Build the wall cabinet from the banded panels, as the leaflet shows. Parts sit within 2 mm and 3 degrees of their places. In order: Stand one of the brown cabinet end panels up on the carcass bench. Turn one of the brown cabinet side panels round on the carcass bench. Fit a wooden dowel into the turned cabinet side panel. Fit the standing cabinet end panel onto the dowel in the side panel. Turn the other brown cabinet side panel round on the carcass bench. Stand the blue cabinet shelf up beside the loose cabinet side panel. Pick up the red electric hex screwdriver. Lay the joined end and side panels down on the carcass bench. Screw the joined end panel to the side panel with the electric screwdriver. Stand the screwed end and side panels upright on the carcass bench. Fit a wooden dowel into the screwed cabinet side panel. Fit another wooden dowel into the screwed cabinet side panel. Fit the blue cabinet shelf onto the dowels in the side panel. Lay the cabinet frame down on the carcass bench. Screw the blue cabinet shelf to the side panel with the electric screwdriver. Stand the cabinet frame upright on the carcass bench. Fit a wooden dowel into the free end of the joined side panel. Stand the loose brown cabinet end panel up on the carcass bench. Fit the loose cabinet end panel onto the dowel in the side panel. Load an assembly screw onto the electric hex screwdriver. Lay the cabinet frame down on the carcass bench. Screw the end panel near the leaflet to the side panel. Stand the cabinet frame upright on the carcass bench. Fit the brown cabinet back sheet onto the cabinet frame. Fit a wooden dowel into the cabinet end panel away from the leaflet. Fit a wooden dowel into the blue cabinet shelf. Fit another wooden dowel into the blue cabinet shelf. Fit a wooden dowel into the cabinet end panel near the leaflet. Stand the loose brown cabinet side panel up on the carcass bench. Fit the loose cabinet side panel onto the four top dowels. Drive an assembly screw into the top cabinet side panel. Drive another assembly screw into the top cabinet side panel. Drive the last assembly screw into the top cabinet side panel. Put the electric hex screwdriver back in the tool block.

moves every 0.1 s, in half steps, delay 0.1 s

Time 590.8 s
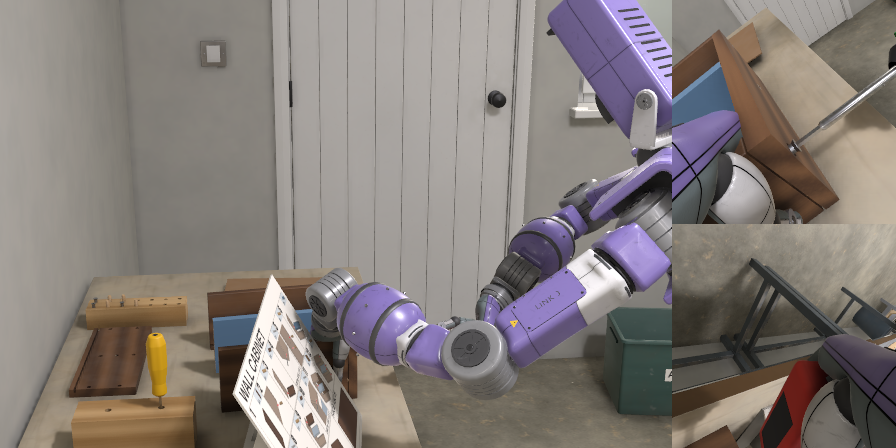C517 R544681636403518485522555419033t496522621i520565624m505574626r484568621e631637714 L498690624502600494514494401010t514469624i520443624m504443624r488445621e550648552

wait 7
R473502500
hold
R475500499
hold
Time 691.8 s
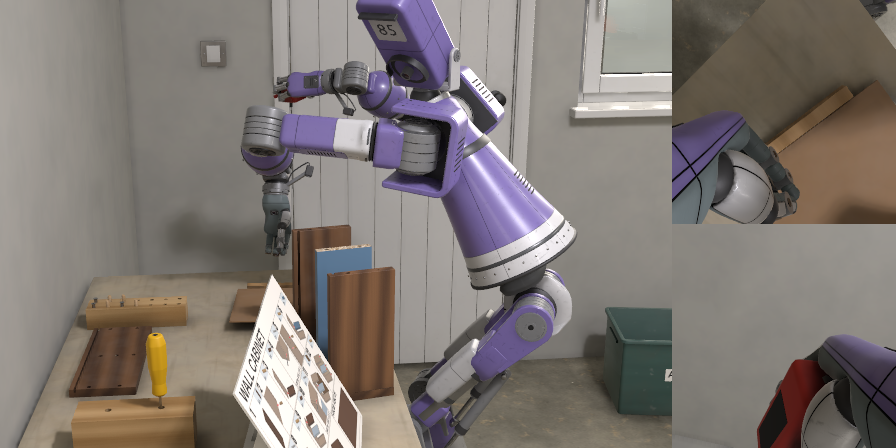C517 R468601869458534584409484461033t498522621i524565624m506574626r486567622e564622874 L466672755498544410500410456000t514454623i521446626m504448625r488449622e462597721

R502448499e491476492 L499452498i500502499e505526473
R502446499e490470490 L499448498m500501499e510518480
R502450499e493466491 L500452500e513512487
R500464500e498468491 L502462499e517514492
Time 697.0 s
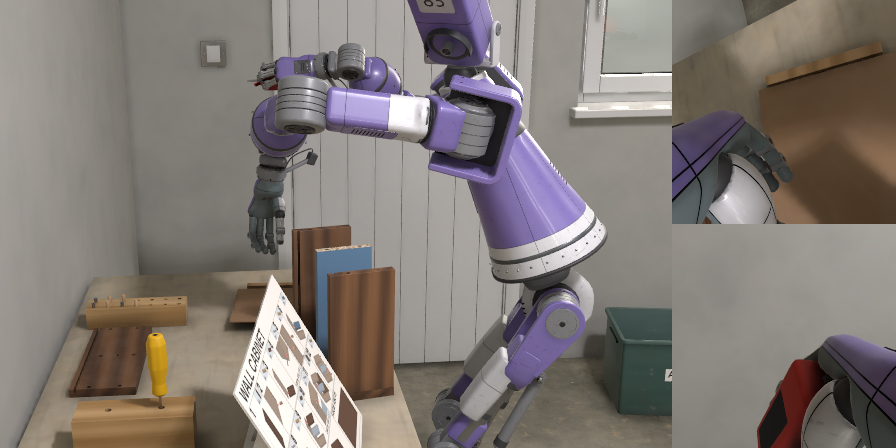C517 R460587824445534576417483447033t498522621i524565624m506574626r486567622e554612841 L465657718514581442547444432040t515481624i521426626m504426625r487426622e484573663

L477498508527482519500
L476498506526482518500e509496470
L476498506524482519500e509498470
L480498504521478518500
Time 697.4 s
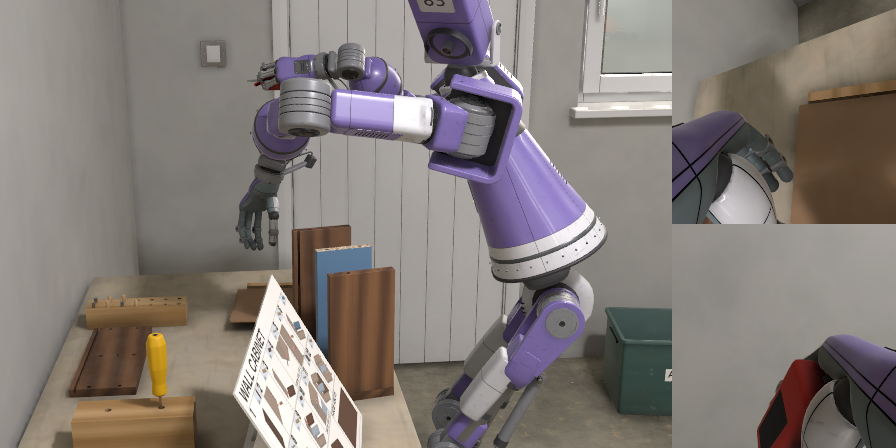C517 R460586824445534576417483447033t498522621i524565624m506574626r486567622e554611841 L459656720508592461564465431040t515481624i521426626m504426625r487426622e486573655

L486502499519474514500
L486500492516468512500
L491502487510466510500
L491502484507464508500
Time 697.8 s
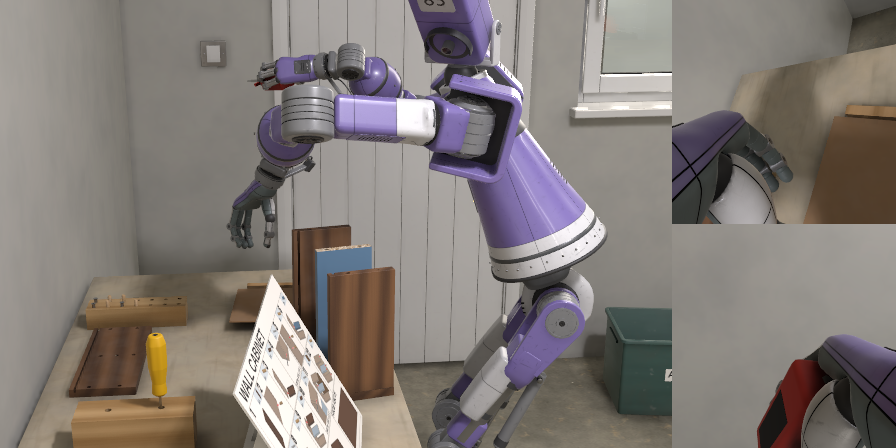C517 R460587824445534576417484447033t498522621i524565624m506574626r486567622e554611841 L456657720505597475580481443040t515481624i521426626m504426625r487426622e487575650

L494502485507464505500
L494502485507464505500
L493504483507464505500e500506500
L493504483508464507500
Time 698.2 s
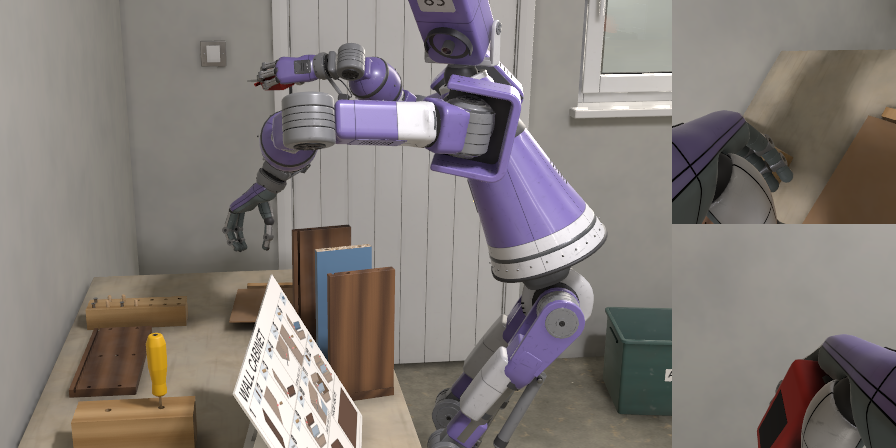C517 R460586824445534576417484447033t498522621i524565624m506574626r486567622e554611841 L454657717506598482593488466040t515481624i521426626m504426625r487426622e487577648

L494502485507464508500
L494502485506464506500
L494502485507464505500
L493502483507466505500
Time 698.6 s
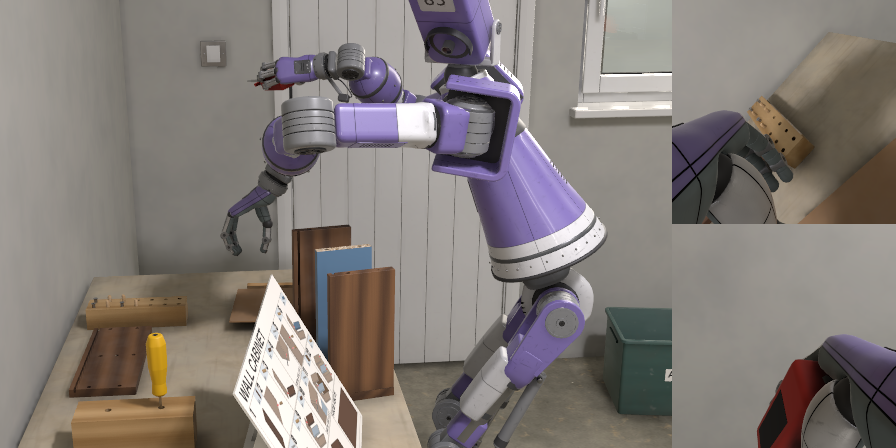C517 R460587824445534576417484447033t498522621i524565624m506574626r486567622e554611841 L453658714506599489600494493040t515481624i521426626m504426625r487426622e487579648

L495502482506466506500e498504501
L496504484506464506500e497504506
L495504487507464505500e497508504
L496504484506464503500e498510501
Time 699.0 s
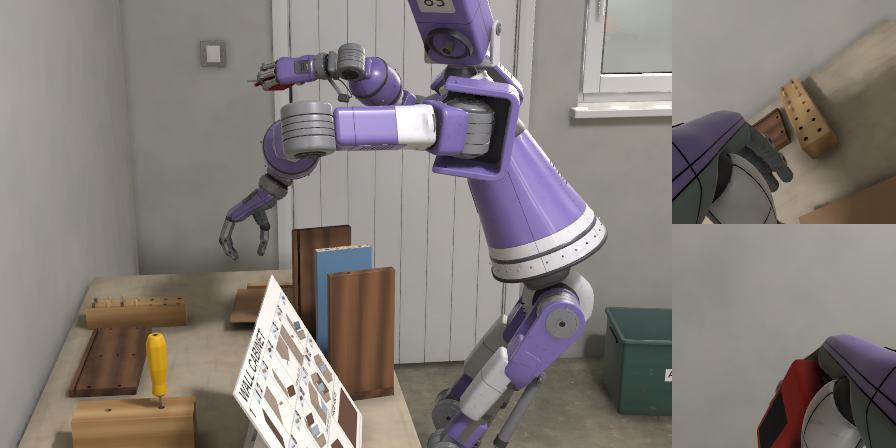C517 R460586824445534576417484447033t498522621i524565624m506574626r486567622e554612841 L451658711503600496598498520040t515481624i521426626m504426625r487426622e487581648

L501506481504464500500e498510501
L505508481503466494500e498508505
L510512481503468485500
L513514482501470481500
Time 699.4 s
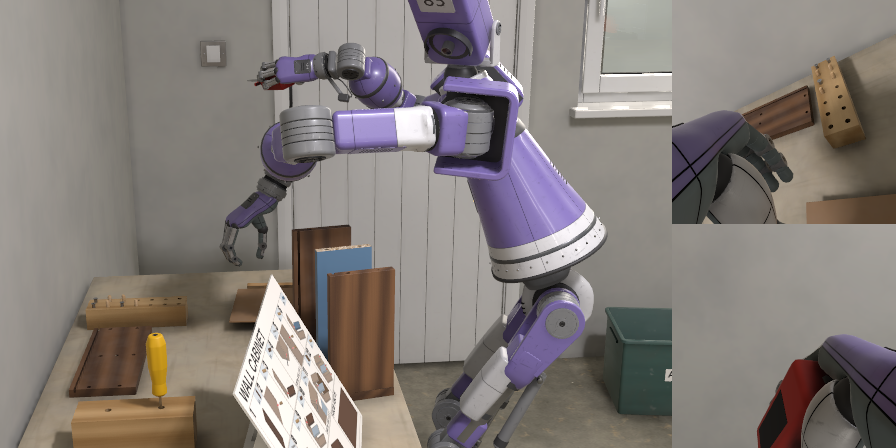C517 R460586824445534576417483447033t498522621i524565624m506574626r486567622e554612841 L452660707506600501589494546040t515481624i521426626m504426625r487426622e487583648

L516516480500470479500
L516516480502470478500
L515514478502470478500
L515514478502470478500
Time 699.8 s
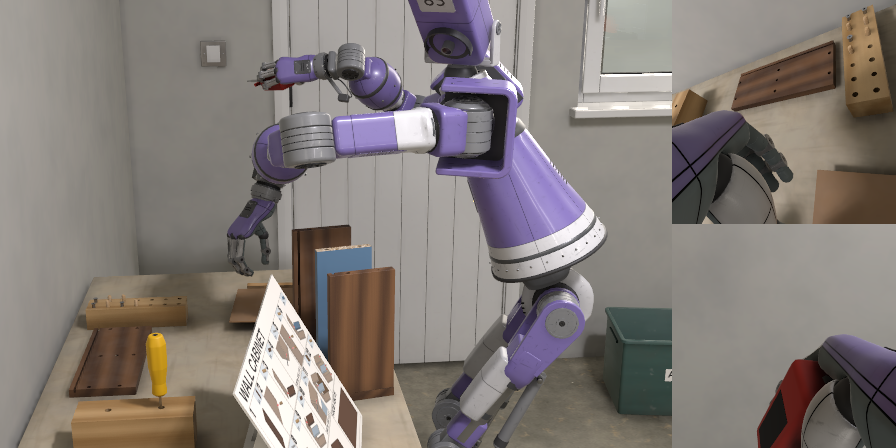C517 R460587824445534576417484447033t498522621i524565624m506574626r486567622e554611841 L456663702521598505574480564040t515481624i521426626m504426625r487426622e487586648

L515516478500470479500
Rt512548480i496476490 L514516481501470481500e501508497
L514514481501472481500e501506497
L513512482502476483500
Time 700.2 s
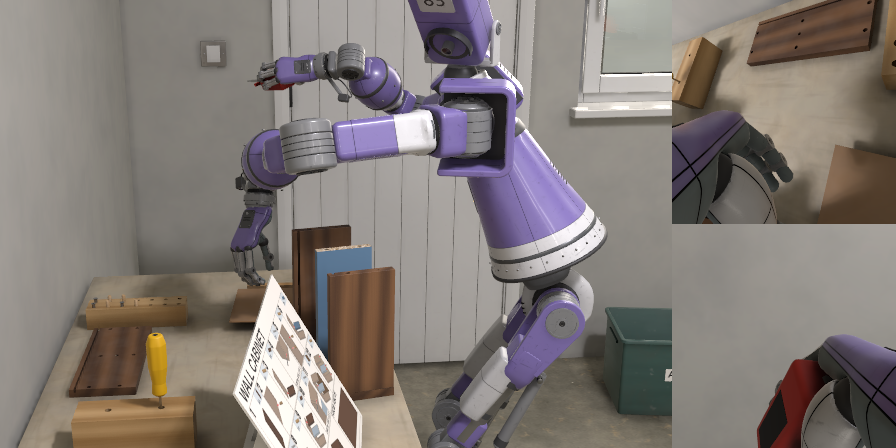C517 R460587824445534576417484447033t498522621i526564624m506574626r487567622e554612841 L460667698534593513553470579040t515481624i521426626m504426625r487426622e487589647

Rt512548479i494478490r502493498 L509508488500484488500
L506504494499492494500
hold
Rt511548479i498475489 L500500500500500500500
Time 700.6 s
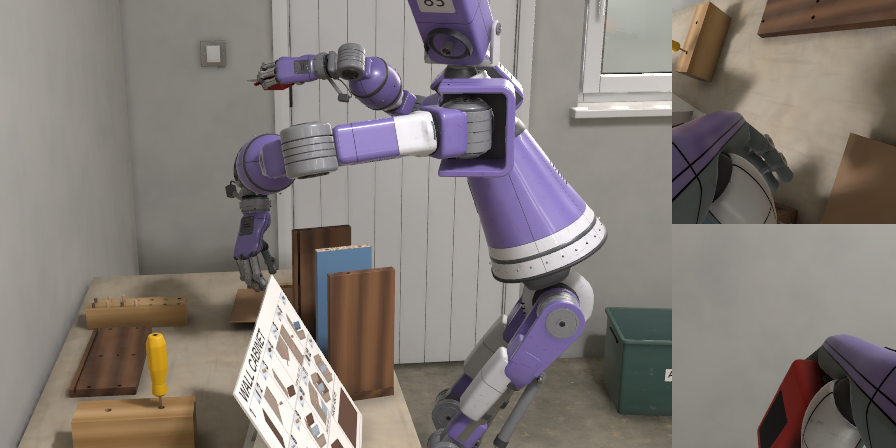C517 R460586824445534576417484447033t498522621i522566624m506574626r486567622e554612841 L462668696540590517542466584040t515481624i521426626m504426625r487426622e487590647

hold
hold
Ri493479491 Le497476506
Le494454515
